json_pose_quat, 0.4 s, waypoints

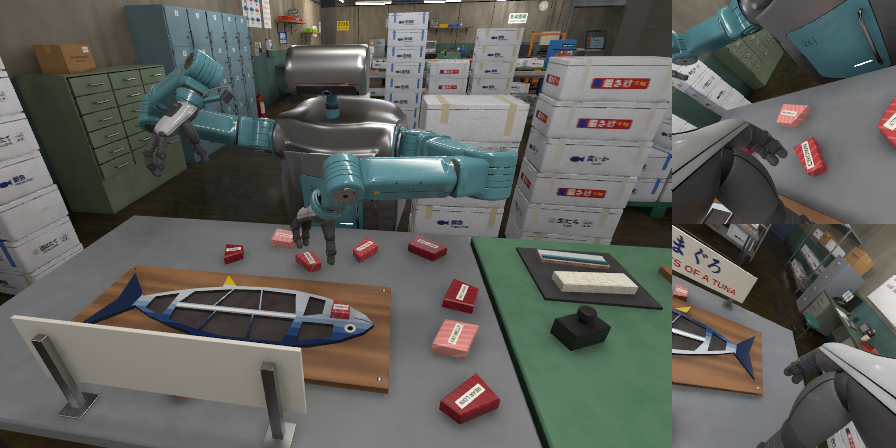R 460 -253 239, 0 0 -100, 94 -35 0, 96, tips 15 -12 123, 21 106 124, 4 106 125. L 473 93 86, 1 0 -100, 45 89 0, 80, tips 15 1 125, 21 -94 126, 4 -94 125. Base. Camera 1042 372 492, -81 -33 -48, -37 93 -2
{"right": {"position": [0.460, -0.253, 0.239], "rotation": [0.001, -0.822, -0.570, 0.000], "gripper": 0.096, "thumb": [0.015, -0.012, 0.123], "index": [0.021, 0.106, 0.124], "middle": [0.004, 0.106, 0.125]}, "left": {"position": [0.473, 0.093, 0.086], "rotation": [0.002, 0.232, 0.973, 0.001], "gripper": 0.080, "thumb": [0.015, 0.001, 0.125], "index": [0.021, -0.094, 0.126], "middle": [0.004, -0.094, 0.125]}, "base": [0.000, 0.000, 0.000]}

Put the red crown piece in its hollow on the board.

{"left": {"position": [0.429, 0.051, 0.063], "rotation": [0.003, 0.371, 0.929, -0.001], "index": [0.021, -0.093, 0.126]}}
